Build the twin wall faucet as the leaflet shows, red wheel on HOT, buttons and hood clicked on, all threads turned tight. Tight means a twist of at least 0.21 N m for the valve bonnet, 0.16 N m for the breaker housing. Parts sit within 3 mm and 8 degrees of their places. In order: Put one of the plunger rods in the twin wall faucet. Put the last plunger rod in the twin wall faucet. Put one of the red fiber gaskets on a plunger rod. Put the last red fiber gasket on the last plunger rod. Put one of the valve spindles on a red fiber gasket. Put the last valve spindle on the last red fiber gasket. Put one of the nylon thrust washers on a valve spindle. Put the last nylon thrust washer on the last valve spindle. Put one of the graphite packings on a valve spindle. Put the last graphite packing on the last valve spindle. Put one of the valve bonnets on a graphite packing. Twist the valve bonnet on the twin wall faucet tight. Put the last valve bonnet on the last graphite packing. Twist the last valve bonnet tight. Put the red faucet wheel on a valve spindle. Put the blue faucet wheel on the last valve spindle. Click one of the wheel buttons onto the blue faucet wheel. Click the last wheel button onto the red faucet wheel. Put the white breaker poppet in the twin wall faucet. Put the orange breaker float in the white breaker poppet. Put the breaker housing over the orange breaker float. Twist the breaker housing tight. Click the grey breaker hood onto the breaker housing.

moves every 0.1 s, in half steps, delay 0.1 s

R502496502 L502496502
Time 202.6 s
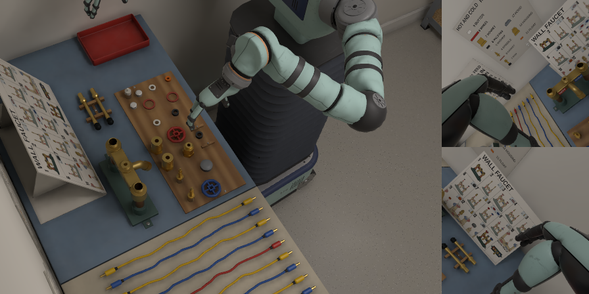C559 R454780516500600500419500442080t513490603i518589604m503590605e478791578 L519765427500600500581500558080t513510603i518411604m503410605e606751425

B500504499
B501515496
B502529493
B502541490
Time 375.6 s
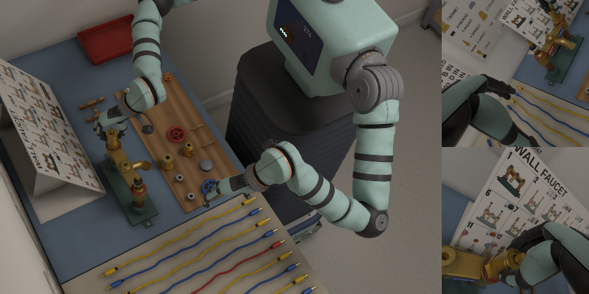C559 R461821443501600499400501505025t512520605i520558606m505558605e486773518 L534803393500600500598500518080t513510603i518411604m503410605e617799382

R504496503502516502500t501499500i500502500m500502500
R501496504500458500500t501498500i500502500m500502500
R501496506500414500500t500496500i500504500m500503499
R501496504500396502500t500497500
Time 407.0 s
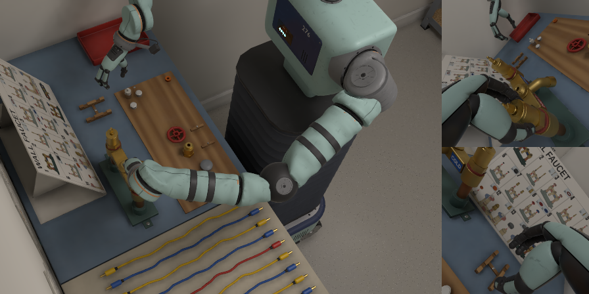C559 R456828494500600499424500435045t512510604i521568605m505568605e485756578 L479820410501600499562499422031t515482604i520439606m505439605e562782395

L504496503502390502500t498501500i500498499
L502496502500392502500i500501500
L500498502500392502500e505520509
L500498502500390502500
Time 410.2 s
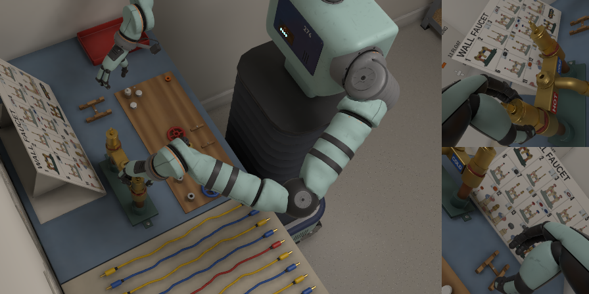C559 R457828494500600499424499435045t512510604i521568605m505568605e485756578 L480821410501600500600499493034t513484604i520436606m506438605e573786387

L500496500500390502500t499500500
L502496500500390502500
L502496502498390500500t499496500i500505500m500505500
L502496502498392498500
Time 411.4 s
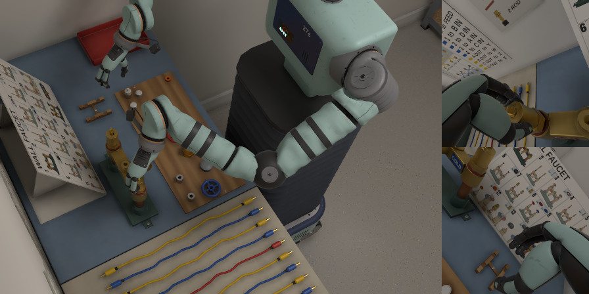C559 R457828494500600499424499435045t512510604i521568605m505568605e485756578 L479820411500600500544500590023t512479604i518443605m504443604e558792407

L505498497500608500500t504466485i500518494m501516493
L505498497500612498500t502469488i499516495m501514495
L502498498500612498500t501474491i497512497m500511496
L502498498500610500500t500479493i498510497m500509496
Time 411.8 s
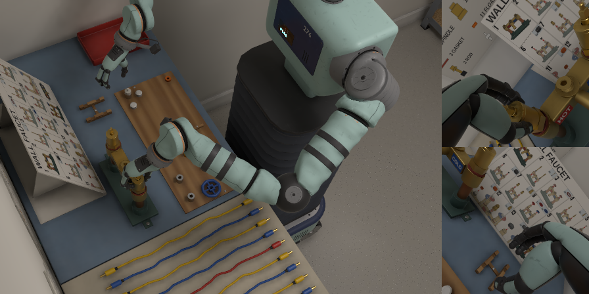C559 R457828494500600499424499435045t512510604i521568605m505568605e485756578 L480820411501600499596500529023t513479604i520443605m505443605e569788391

L503498496502610500500t500482495i499509498m500508497
L503498496502610500500t500485496m500507498
L503498496502610500500t500485496i498508498
L503498496502610500500t500492499i499504499m500504499
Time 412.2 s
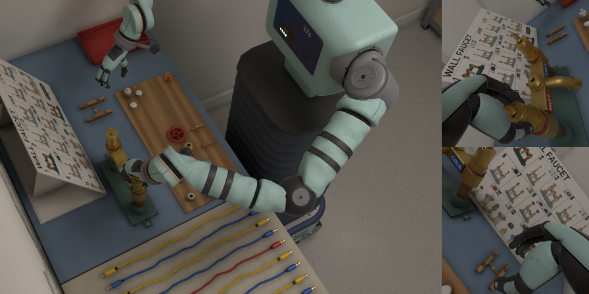C559 R457828494500600499424499435045t512510604i521568605m505568605e485756578 L480820411500600499586499448024t513479604i520442605m505442605e571784387

L502498498500610500500t499500500i500501500m500501500
L502496498500586500500t499501500i501500500m500499500
L502498498502542500500t499502500i500499500m500499500
L504498499500486500500t499502500i500499500m500498500
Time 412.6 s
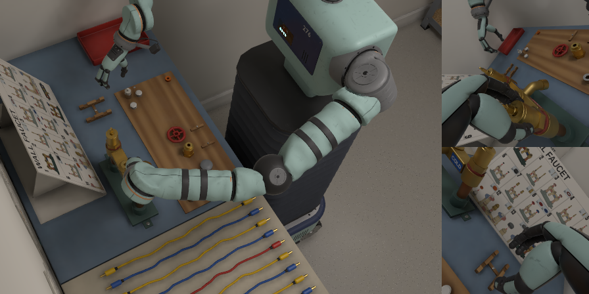C559 R456828494500600499424500435045t512510604i521568605m505568605e485756578 L479820411499600500533500406027t513481604i521441606m505441605e558777397

L506498499498430500500t500503500i500498500m500497500
L506498499500400500500t500503499i500497499
L504496499502392502500m500499499e563524459
L504496501502392502500
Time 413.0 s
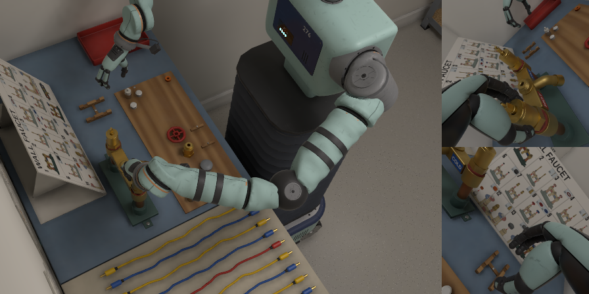C559 R457828494500600499424499435045t512510604i521568605m505568605e485756578 L480821410501600499577499436033t513484604i521438605m505438605e567781390

L501496504502390502500
L499498504500390502500t500501500i500501500
L500496502500392502500t500500501m500500501e480518523
L502494502500392502500
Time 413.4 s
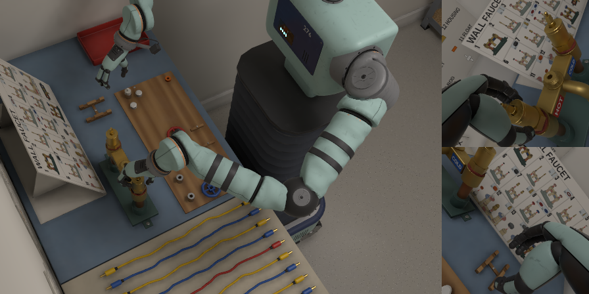C559 R457828494500600499424500435045t512510604i521568605m505568605e485756578 L480821410501600500599499515034t513485604i521437605m505439604e572783386

L502496500498390502500t500499501m500499501
L502496500498390502500t500495500i499504500m500505500
L502496502498390500500t500495500i499504501
L502496502498416500500t500495500m500505500
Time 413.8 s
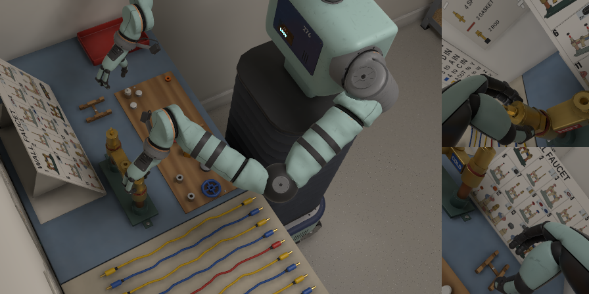C559 R457828494500600499424499435045t512510604i521568605m505568605e485756578 L480821410499600501555499583031t512483604i520440605m505441605e563788397

L504496503496462499500t501500500i500504500
L504498501498516500500t502484496i499506498m500507497
L504498499498568500500t504470489i498513495m500515493
L504498499500598498500t503470489
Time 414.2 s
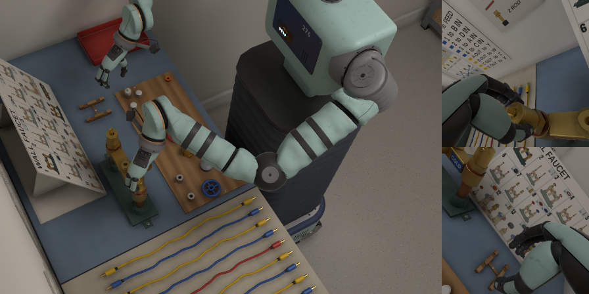C559 R456828494500600499424500435045t512510604i521568605m505568605e485756578 L479821411499600500544500590025t513481604i520443605m505443605e558789405

L504496499500608498500t502468487i499514496m499516493
L504496499500612500500t502464484i499516495m499518492
L502496498500612500500t502463482i498518494m499519491
L502496498500610500500t501467485i497516495m500518492
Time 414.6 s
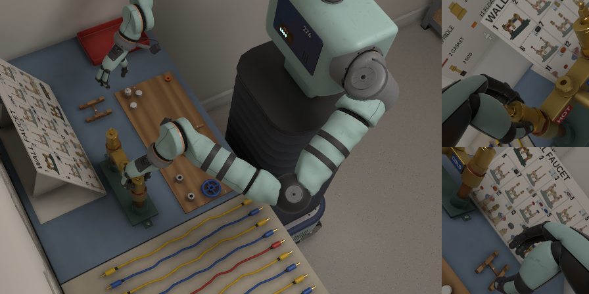C559 R457828494500600499424499435045t512510604i521568605m505568605e485756578 L480821411500600499596500529023t514479604i521443605m505443605e569786390

L503496496502610500500t501472489i498512496m500514494
L503496496502610500500t500477492i498510497m500512495
L503496496502610500500t499480494i499509498m499511496
L502496498502610500500t499490497i499505499m499506498
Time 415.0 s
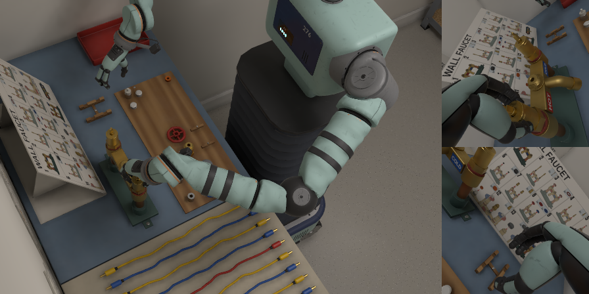C559 R457828494500600499424499435045t512510604i521568605m505568605e485756578 L480821411500600499585499448024t514479604i520442605m506442605e572782386

L502496498500610500500t499500500i500501500m500501500
L502496498500584500500t500501500i499500500m501500500
L502496500502540500500t500502500i500499500m501499500
L504498499500486500500t500502500i500499500m501498500
